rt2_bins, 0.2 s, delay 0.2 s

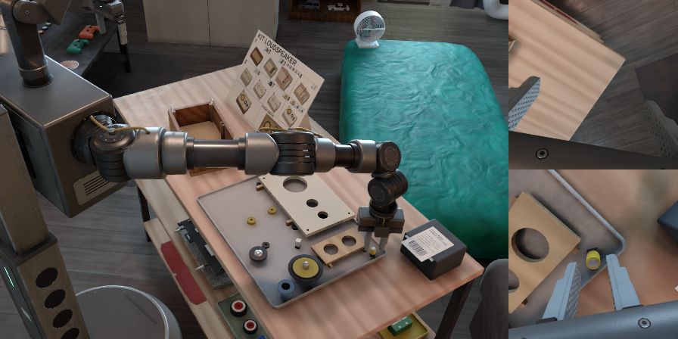R 518 -690 845, -1 0 -100, 63 -78 0, 29. L 503 383 1103, 0 0 -100, 0 100 0, 110. Base. Camera -399 -1089 1892, 57 52 -64, 68 -74 1

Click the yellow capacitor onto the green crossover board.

0 128 128 118 128 128 121 255 128 128 128 128 128 128 0 128 128 128
